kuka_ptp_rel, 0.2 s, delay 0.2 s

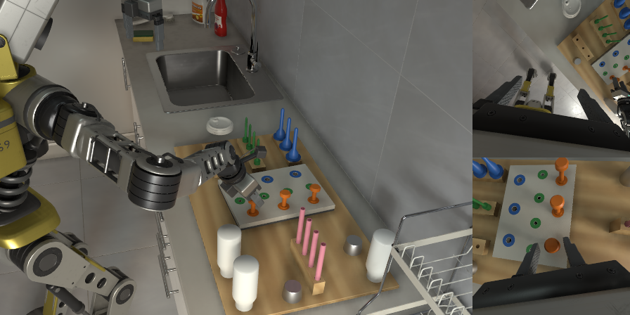R joints 61 104 -83 122 -119 44 47, 369 -470 89, 50 -12 -86, -24 -97 0, 47. L joints 134 0 -102 66 -46 98 -115, 401 -50 396, 0 0 -100, 0 -100 0, 110. Torso joints 383. Base. Camera -454 -1072 949, 63 51 -58, 64 -77 2

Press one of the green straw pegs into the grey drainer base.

R: PTP_REL {A1 1.14, A2 -7.19, A3 4.50, A4 0.42, A5 -2.55, A6 9.25, A7 8.35}
R: GRIP(40.7)
L: PTP_REL {A1 -0.06, A2 -0.04, A3 -0.03, A4 -0.09, A5 -0.02, A6 0.00, A7 -0.05}
